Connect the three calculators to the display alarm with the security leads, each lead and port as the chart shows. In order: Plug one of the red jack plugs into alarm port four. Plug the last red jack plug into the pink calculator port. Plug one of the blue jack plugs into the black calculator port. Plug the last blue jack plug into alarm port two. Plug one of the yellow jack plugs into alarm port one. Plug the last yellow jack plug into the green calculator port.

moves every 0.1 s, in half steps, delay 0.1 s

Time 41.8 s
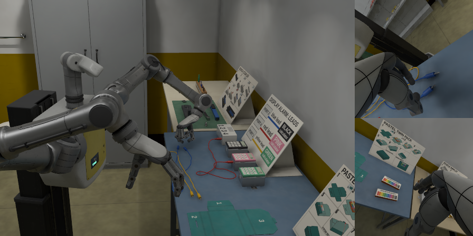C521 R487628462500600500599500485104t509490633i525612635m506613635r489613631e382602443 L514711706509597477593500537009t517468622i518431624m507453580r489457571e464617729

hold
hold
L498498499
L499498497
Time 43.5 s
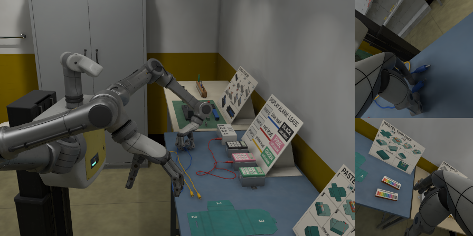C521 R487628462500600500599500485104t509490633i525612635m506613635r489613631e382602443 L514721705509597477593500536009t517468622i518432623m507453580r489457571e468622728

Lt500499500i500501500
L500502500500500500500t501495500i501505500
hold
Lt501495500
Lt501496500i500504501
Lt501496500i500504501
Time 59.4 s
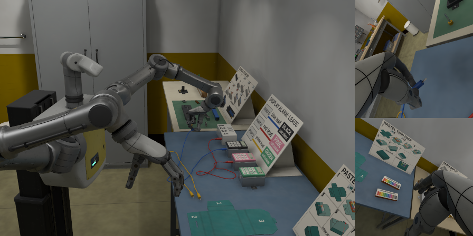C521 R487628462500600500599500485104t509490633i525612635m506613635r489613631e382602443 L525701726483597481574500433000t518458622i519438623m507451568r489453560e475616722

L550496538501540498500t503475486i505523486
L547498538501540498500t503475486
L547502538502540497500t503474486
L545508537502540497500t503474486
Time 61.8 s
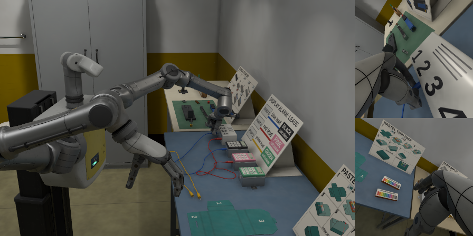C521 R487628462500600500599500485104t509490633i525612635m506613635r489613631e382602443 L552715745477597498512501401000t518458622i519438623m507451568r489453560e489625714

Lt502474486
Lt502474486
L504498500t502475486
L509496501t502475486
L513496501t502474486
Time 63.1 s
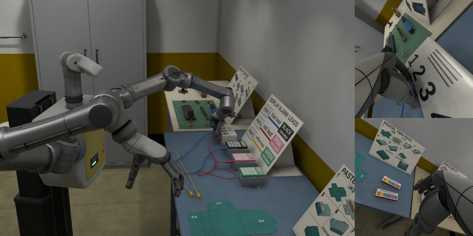C521 R487628462500600500599500485104t509490633i525612635m506613635r489613631e383602443 L555715746477597498512501401000t518458622i519438623m507451568r489453560e492627712

L501496498t503474486
Lt503474486
Lt503474486
Lt502480490i503519489
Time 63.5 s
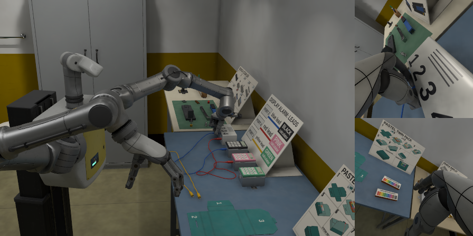C521 R487628462500600500599500485104t509490633i525612635m506613635r489613631e382602443 L555715746477597498512501401000t518458622i519438623m507451568r489453560e492626712

L501498498t501493497i501507497
L501498498t500501500i499500500
L501498498i499499500
L498498499t500501500
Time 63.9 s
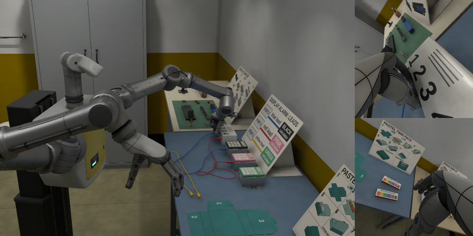C521 R487628462500600500599500485104t509490633i525612635m506613635r489613631e382602443 L555715746477597498512501401000t518460623i519437624m507451568r489453560e492626712

L489498498t500501500i500499500
L482498498t500503500i500497500
L478496498t499508499i499493499m500501504r500501503
L478496498t499507500m500502507r500501505
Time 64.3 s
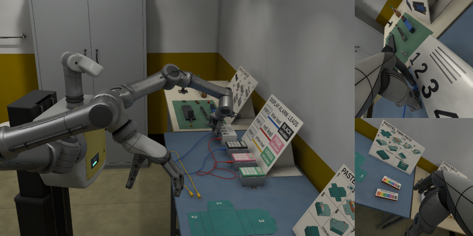C521 R487628462500600500599500485104t509490633i525612635m506613635r489613631e382602443 L553715745477597498511501401003t518462623i519434624m507451568r489453560e490625713

L485498498t499504500i499498500m500502508r500501506
Lm500501507r500501506
Lm500500505r500501505
L497498501i500501500r500502504
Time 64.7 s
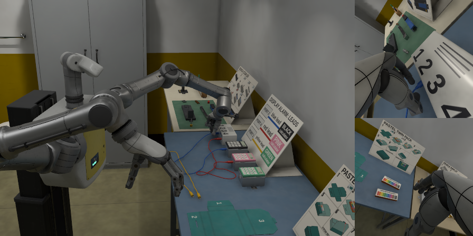C521 R487628462500600500599500485104t509490633i525612635m506613635r489613631e382602443 L551715745477597498512501401009t517467622i518430623m507453578r489455569e488624715

L496498500m500500502
hold
L499486497
L505468496500504500500
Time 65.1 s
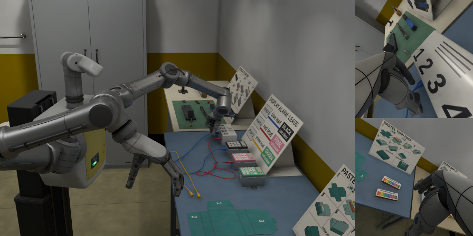C521 R487628462500600500599500485104t509490633i525612635m506613635r489613631e382602443 L551714745477597498512501401009t517467622i518431623m507453580r489457571e488624715

L504448482500510500500
L500434458500518500500
L492430432500526500500
L485436413499530502500
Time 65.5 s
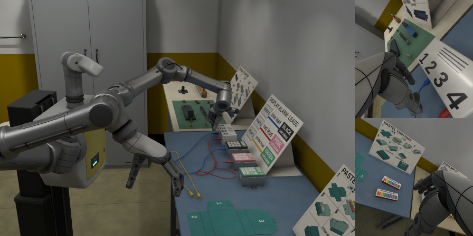C521 R487628462500600500599500485104t509490633i525612635m506613635r489613631e382602443 L552704740477597500502501400009t517467622i518431623m507453580r489457571e485618716

L481448401499530502500
L479458396499530502500e485462498
L476464394499530502500
L474468393499530502500
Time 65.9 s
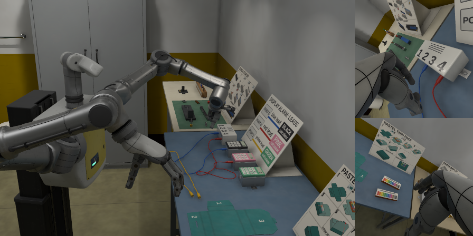C521 R487628462500600500599500485104t509490633i525612635m506613635r489613631e382602443 L548694719478597506480501402009t517467622i518431623m507453580r489457571e479609718

L474474393499528502500
L474478390498528503500
L474482390498528503500
L472484389499528502500e525480471
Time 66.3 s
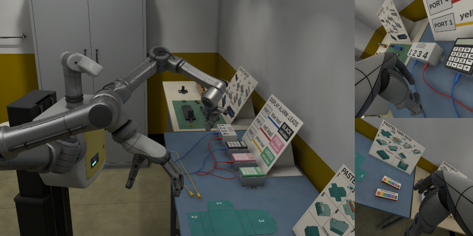C521 R487628462500600500599500485104t509490633i525612635m506613635r489613631e382602443 L543689697479597510460501408009t517467622i518431623m507453580r489457571e479604716

L472488389499528502500e532480463
L472490389499528502500e537484459
L472494389499528502500e540484454
L471498391499528502500
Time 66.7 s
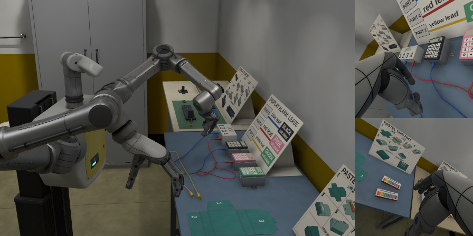C521 R487628462500600500599500485104t509490633i525612635m506613635r489613631e382602443 L537686671482597515440501420009t517467622i518431623m507453580r489457571e486599707

L471500391499528502500
L471502391499528502500
L471506391499528502500
L470510392499528502500
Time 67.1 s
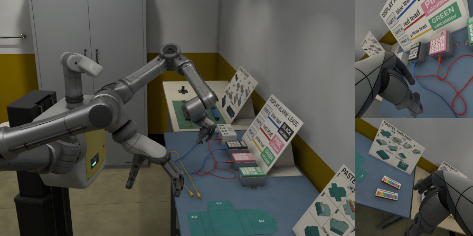C521 R487628462500600500599500485104t509490633i525612635m506613635r489613631e382602443 L532687649484597519425501434009t517467622i518431623m507453580r489457571e496597695

L470512392499528502500e550492415
L470516395499530502500
L469520394497530501500
L469526397497530501500
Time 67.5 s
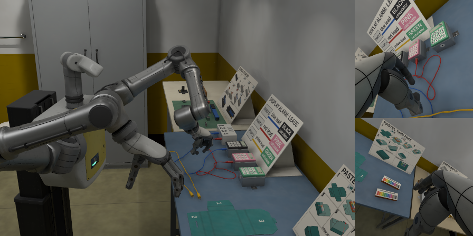C521 R487628462500600500599500485104t509490633i525612635m506613635r489613631e382602443 L527690629488597522414501449009t517467622i518431623m507453580r489457571e504596681

L471532398499530502500
L472540401500532500500
L472552412498532499500
L475564430497532501500
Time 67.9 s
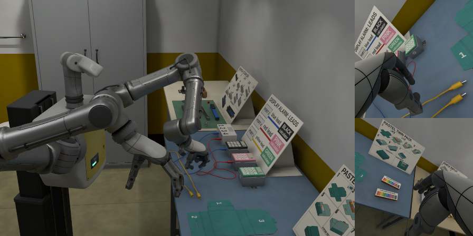C521 R487628461500600500599500485104t509490633i525612635m506613635r489613631e382602443 L521697608493597525405501469009t517467622i518431623m507453580r489457571e512600661

L479564457497526501500
L489556487498516499500e514534469
L496538502
hold
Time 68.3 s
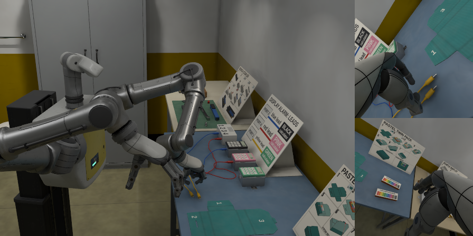C521 R487628462500600500599500485104t509490633i525612635m506613635r489613631e382602443 L518710600496597525401500484009t517467622i518431623m507453580r489457571e517609648

L498502503
hold
hold
L498506503499494502500
L496516502499488502500
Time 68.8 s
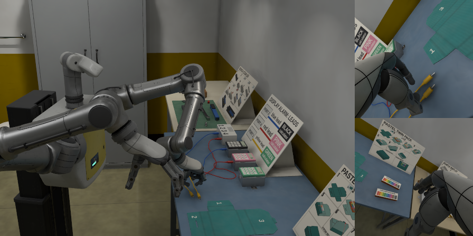C521 R487628461500600500599500485104t509490633i525612635m506613635r489613631e382602443 L518711600496597525401500484009t517467622i518431623m507453580r489457571e518610648

L496524502500484500500
L495528504500482500500
L495530504498484499500
L497532505498490499500
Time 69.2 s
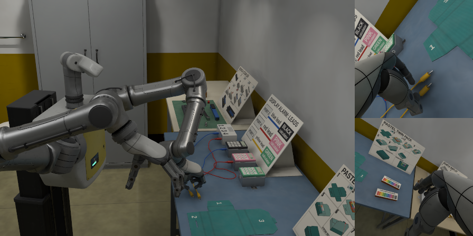C521 R487628462500600500599500485104t509490633i525612635m506613635r489613631e382602443 L518715600493597524403500474009t517467622i518431623m507453580r489457571e519615646

L497526505
L497520505
hold
L499502502
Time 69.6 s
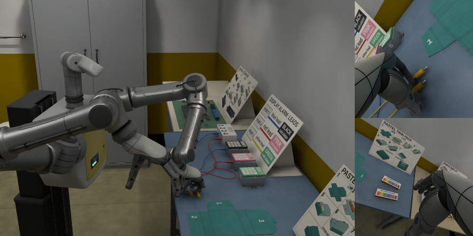C521 R487628462500600500599500485104t509490633i525612635m506613635r489613631e382602443 L517721601493597523405500470009t517467622i518431623m507453580r489457571e520620645

hold
Li500500501
Lt500498500i500501501
Lt501495500i501504501
Lt501495500
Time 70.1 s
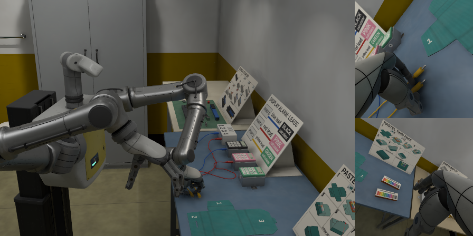C521 R487628462500600500599500485104t509490633i525612635m506613635r489613631e382602443 L517721601493597523405500470008t517467622i518432623m507453580r489457571e520620645

Lt501495500i501505500
Lt501495500i500505500
Lt501495500i500505500
Lt500496499i500503499
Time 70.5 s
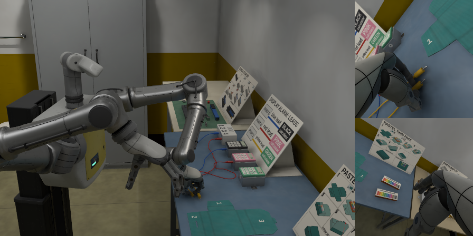C521 R487628462500600500599500485104t509490633i525612635m506613635r489613631e382602443 L517721600493597523405500470000t518461623i519437624m507453580r489457571e520620645

Lt501486494i502513493m500500498r500499498
Lt503476488i505522486m500500496r500500497
Lt503474486i505524484r500500497
Lt503473486i505524485m500500497r500500497
